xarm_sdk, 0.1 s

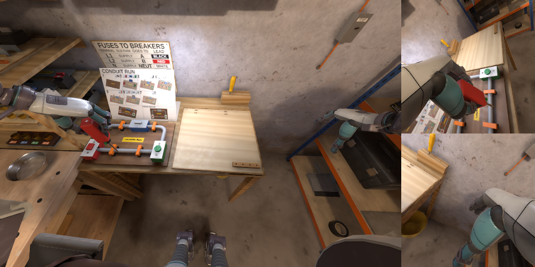R 499 -485 1061, 0 0 -100, 100 1 0, 119, tips 21 -14 152, 30 130 154, 6 130 155. L 389 427 1125, 8 6 -99, -53 85 1, 36, tips 21 -29 153, 34 -84 154, 9 -88 154. Base. Head 6 54. Camera 126 8 1519, 58 6 -81, 10 -100 0
right.set_servo_cartesian([498.7, -484.7, 1061.5, 179.9, 0.1, 90.5])
right.set_gripper_position(850)
right.move_thumb(21.4, -13.6, 151.9)
right.move_index(29.9, 129.6, 153.6)
right.move_middle(5.8, 130.3, 154.5)
left.set_servo_cartesian([388.5, 426.7, 1125.0, 179.4, 6.0, -148.3])
left.set_gripper_position(259)
left.move_thumb(21.3, -29.4, 153.2)
left.move_index(33.8, -83.8, 153.9)
left.move_middle(9.5, -88.2, 154.0)
base.move(0.0, 0.0, 0.0)
head.move(5.7, 54.4)

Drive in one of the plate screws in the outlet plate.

right.set_servo_cartesian([498.8, -485.0, 1061.3, 179.8, 0.0, 90.5])
right.move_thumb(21.2, -13.5, 151.9)
right.move_index(30.0, 129.5, 153.6)
right.move_middle(5.7, 130.2, 154.5)
left.set_servo_cartesian([390.6, 394.7, 1125.0, 179.8, 5.8, -158.6])
left.set_gripper_position(148)
left.move_thumb(26.2, -69.5, 139.1)
left.move_index(31.8, -63.8, 147.1)
left.move_middle(8.2, -70.9, 148.1)
base.move(-0.1, -0.1, 0.0)
head.move(5.8, 54.4)
